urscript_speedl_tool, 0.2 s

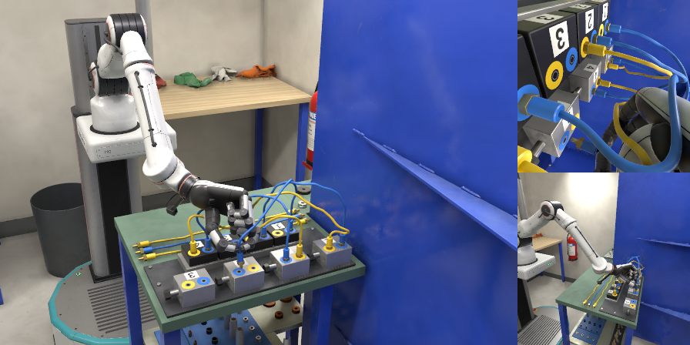R -28 668 1038, 31 47 -83, 94 0 35, 0, tips 25 55 154, 27 73 157, 9 64 89, -14 61 79, -31 59 72. Base. Camera 787, 1 41 91, 100 -2 0

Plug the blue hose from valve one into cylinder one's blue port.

speedl(in_tool([0.000, 0.000, 0.000, 0.00, 0.00, 0.00]), a=5)
rq_move(254)
set_thumb([0.002, 0.005, -0.002])
set_index([0.003, -0.005, -0.007])
set_middle([0.000, 0.000, 0.000])
set_ring([0.000, 0.000, 0.000])
set_little([0.000, 0.000, 0.000])
set_base([0.000, 0.000, 0.00])
